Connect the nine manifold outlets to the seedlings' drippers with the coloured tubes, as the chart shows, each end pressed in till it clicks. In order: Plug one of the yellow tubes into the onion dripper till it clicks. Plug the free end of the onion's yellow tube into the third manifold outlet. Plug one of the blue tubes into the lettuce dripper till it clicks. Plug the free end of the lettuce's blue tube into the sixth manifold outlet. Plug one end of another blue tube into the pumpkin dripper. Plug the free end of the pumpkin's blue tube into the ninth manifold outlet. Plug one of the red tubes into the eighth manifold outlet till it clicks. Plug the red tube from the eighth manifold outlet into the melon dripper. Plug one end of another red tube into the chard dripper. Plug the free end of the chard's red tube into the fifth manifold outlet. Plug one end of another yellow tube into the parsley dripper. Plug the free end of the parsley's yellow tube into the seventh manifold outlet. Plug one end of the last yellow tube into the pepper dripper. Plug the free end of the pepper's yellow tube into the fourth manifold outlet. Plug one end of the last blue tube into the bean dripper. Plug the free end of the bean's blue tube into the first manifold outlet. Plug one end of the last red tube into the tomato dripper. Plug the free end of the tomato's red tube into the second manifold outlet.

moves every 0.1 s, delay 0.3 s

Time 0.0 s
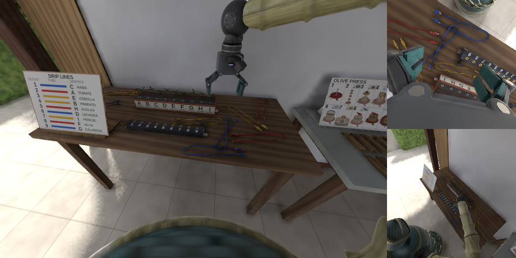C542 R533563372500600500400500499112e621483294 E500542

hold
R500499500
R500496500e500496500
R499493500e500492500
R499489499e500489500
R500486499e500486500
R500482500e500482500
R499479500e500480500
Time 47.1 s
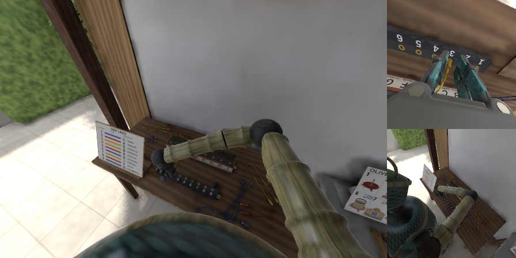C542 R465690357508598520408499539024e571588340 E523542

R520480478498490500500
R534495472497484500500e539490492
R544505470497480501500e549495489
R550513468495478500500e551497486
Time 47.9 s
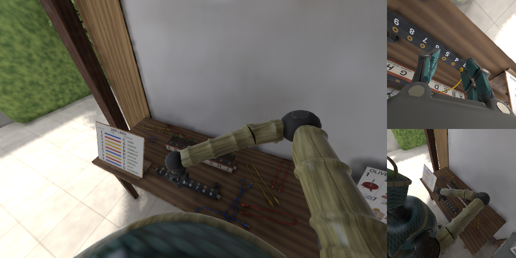C542 R486678338501599516400500505060e593575336 E523542

R551516469486476496500e534494482
R551514470484477493500e525493486
R550514470481477491500e514495491
R548514471480476488500e501494499
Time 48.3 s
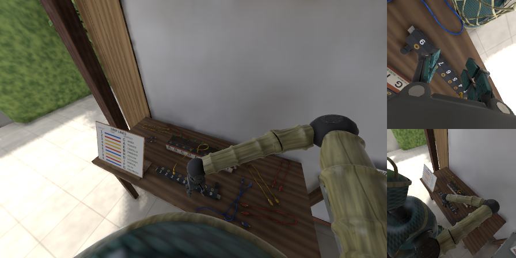C542 R508683324500600500404500470060e614574327 E523542

R546513473480477485500e489497506
R543513474480478482500e480501512
R541514474481478480500e471504517
R538513475483479479500e463506520
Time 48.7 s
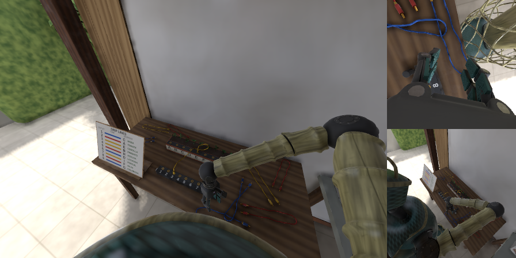C542 R529690311518596477421500439060e621571323 E523542

R534512477485481478500e458511521
R529511480487483479500e455514520
R524510483489486480500e455516518
R521509485491488481500
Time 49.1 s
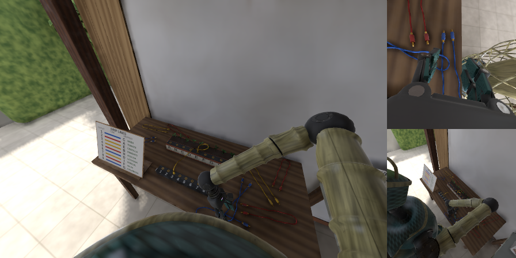C542 R547694300552578464443500418060e611572329 E523542

R518508486493488483500e462520512
R517508486495489485500e466521509
R515508487496490486500e470522507
R512506490497492488500
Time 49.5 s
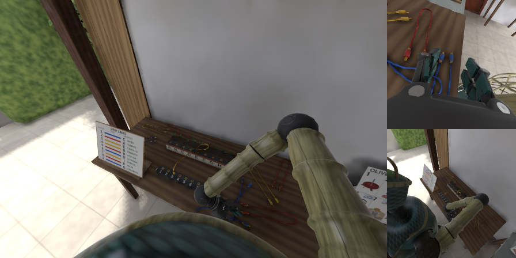C542 R558698293578554467461500408060e594579336 E523542

R508504494498495492500
R504502497499497496500
hold
hold
